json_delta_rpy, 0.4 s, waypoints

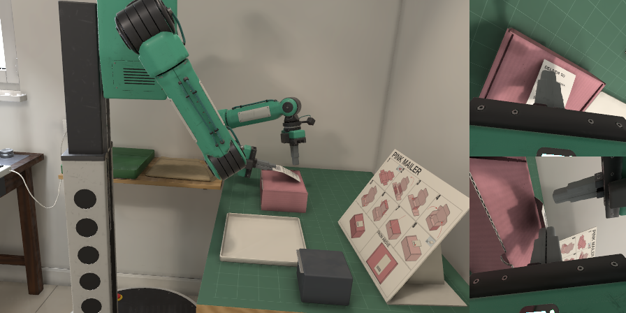R 509 104 122, 97 -18 -17, 17 -2 99, 0. L 602 122 137, 14 -17 -98, 16 -97 19, 0. Base. Camera 134 -1263 577, 16 94 -29, 99 -15 5

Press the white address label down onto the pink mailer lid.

{"right": {"position": {"x": -6.2, "y": 1.4, "z": -20.2}, "rotation": {"roll": 0.0, "pitch": -0.5, "yaw": -0.9}}, "left": {"position": {"x": -1.9, "y": -37.5, "z": -28.9}, "rotation": {"roll": 0.0, "pitch": -0.2, "yaw": 0.0}}, "base": {"forward": -0.5, "left": -0.4, "turn_left": 0.0}}
